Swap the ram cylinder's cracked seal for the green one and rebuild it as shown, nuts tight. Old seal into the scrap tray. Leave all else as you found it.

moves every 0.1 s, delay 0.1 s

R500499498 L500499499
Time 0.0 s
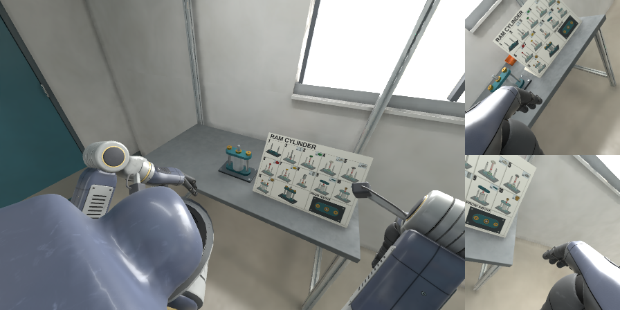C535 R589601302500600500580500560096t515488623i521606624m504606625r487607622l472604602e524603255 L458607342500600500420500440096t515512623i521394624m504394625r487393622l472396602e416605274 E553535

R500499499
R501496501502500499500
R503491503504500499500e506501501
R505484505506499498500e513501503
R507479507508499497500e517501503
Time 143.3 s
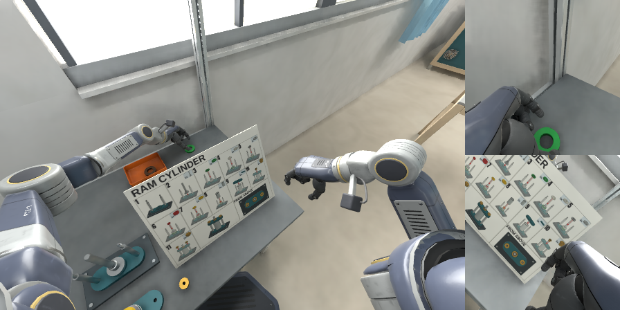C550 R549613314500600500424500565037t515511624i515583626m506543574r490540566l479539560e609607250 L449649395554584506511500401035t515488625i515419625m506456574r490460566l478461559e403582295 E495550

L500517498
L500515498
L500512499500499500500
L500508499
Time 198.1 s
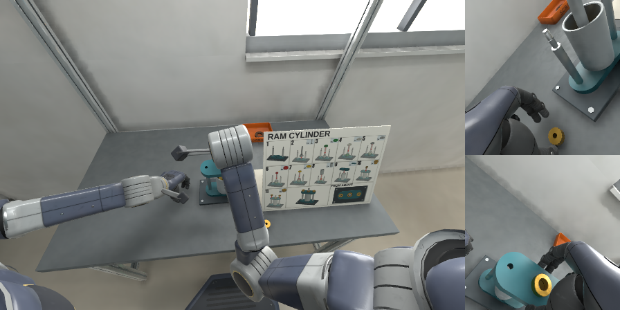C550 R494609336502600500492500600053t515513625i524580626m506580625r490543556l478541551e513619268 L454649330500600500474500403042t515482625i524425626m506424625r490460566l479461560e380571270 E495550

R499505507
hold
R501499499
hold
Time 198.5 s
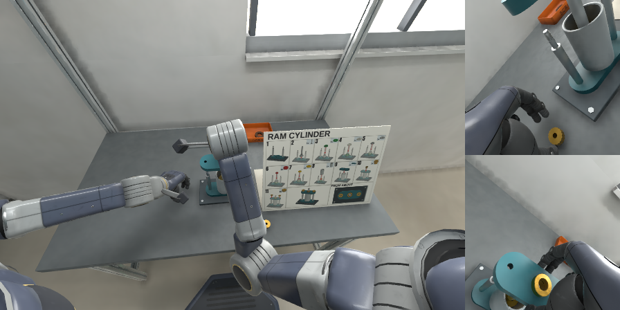C550 R493611339502600501492499600053t515513625i524580626m506580625r490543556l478541551e514620268 L454649330500600500474500403042t515482625i524425626m506424625r490460566l479461560e380571270 E495550

hold
hold
R501502499
R501507498
R501511498
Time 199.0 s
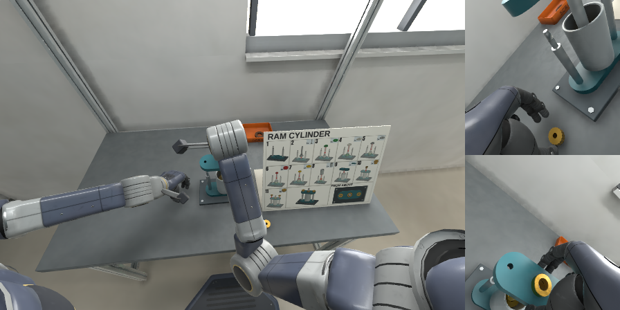C550 R493612339502600501492499600053t515513625i524580626m506580625r490543556l478541551e515620268 L454649330500600500474500403042t515482625i524425626m506424625r490460566l479461560e380571270 E495550

R501512499
R501513499
R501514499
R501513499
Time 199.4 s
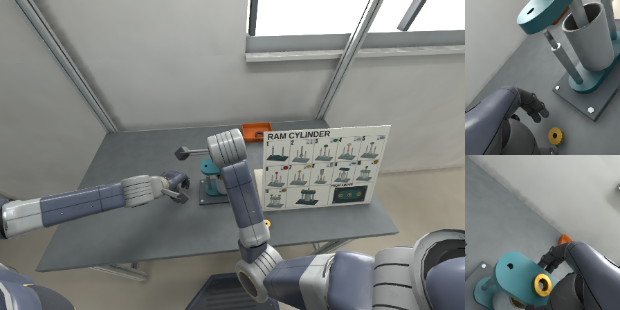C550 R493618339502600501492499600053t515513625i524580626m506580625r490543556l478541551e518623265 L454649330500600500474500403042t515482625i524425626m506424625r490460566l479461560e380571270 E495550

R501512499500499501500
R501514499
R501514499
R501509499
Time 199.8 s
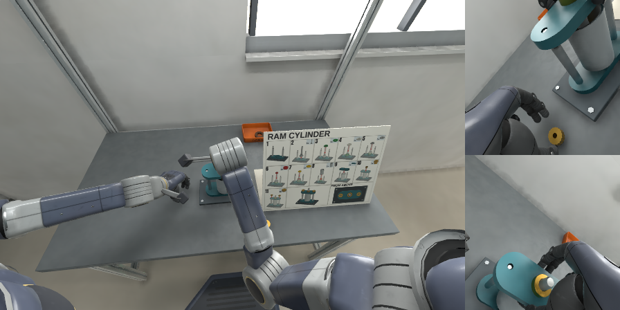C550 R493626339501600501491499600053t515513625i524580626m506580625r490543556l478541551e523626261 L454649330500600500474500403042t515482625i524425626m506424625r490460566l479461560e380571270 E495550

hold
hold
R501500499t501523496i499489499m500488497
Rt500508499i500496499m500496499
Rt500499500i500501500m500501500
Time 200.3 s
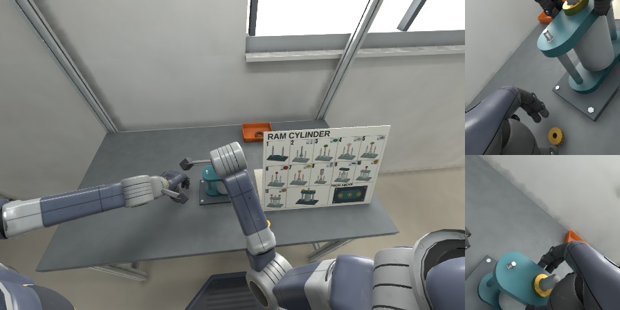C550 R493627339501600501491499600054t515512624i524581626m507581625r490543556l478541551e524627261 L454649330500600500474500403042t515482625i524425626m506424625r490460566l479461560e380571270 E495550

Rt500498500i500502500m500502500
Rt500497500i500503500m500503500
Rt500496500i500504500m500504500
Rt500491500i500509500m500509500r500500503l500500503
Rt500494500i500506500m500506500r500499504l500499503
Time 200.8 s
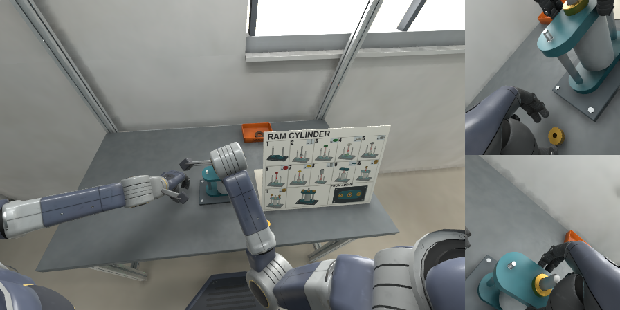C550 R493627339501600501491499600063t515507624i524585626m507585625r490543556l478541551e524627261 L454649330500600500474500403042t515482625i524425626m506424625r490460566l479461560e380571271 E495550

Rr500498507l501498506
Rr500499504l500499504
R501498499r500501503l500500503
R501489499t500501500r500500502l500500502
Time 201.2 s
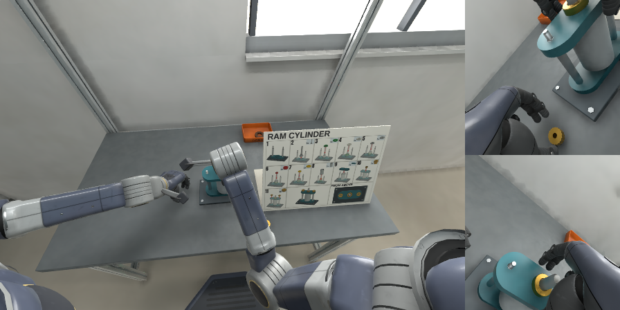C550 R493627339501600501491499600073t515503624i524590625m507590625r490541562l479540556e524627261 L454649330500600500474500403042t515482625i524425626m506424625r490460566l479461560e380571270 E495550

R502477498
R506468494500497500500r500500502
R511465487500492500500r500499502l501500501
R523478473500482500500
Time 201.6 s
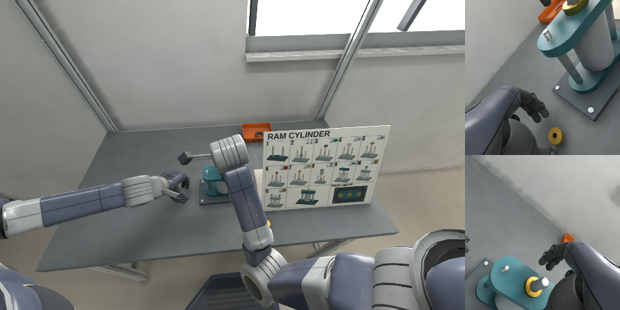C550 R494619338501600501490499599072t515503624i524590625m507590625r490541565l478539558e520624264 L454649330500600500474500403042t515482625i524425626m506424625r490460566l479461560e380571270 E495550

R533494461499473500500 L502499499
R539504455499469500500e527515486
R540510455499467500500t500504500i500496500m500496500e530514483
R538520460499466500500t500512500i500488500m500488500
